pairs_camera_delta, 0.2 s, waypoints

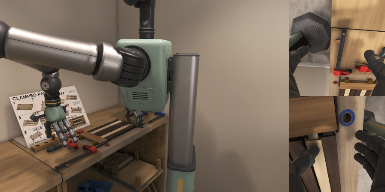R -69 178 1380, 14 98 14, 80 -2 -61, 62, tips 0 -41 145, 23 39 147, 0 39 147, -23 39 146. L -373 180 866, -1 97 24, -81 -15 57, 99, tips 0 59 145, 23 -102 129, 0 -58 146, -23 -102 129. Base. Camera 1413, 1 -97 -24

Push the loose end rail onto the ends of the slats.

R: position x=-3 y=+0 z=+2 rotation rx=+0.0 ry=+0.1 rz=-0.1 grip=+1 thumb thumb_x=+0 thumb_y=-1 thumb_z=+0 index index_x=+0 index_y=+0 index_z=+1 middle middle_x=+0 middle_y=+0 middle_z=+0 | L: position x=+0 y=+0 z=+0 grip=+1 thumb thumb_x=+0 thumb_y=+0 thumb_z=+0 index index_x=+0 index_y=+0 index_z=+0 middle middle_x=+0 middle_y=+0 middle_z=+0 ring ring_x=+0 ring_y=+0 ring_z=+0 | base forward=+0 left=+0 turn_left=+0.0
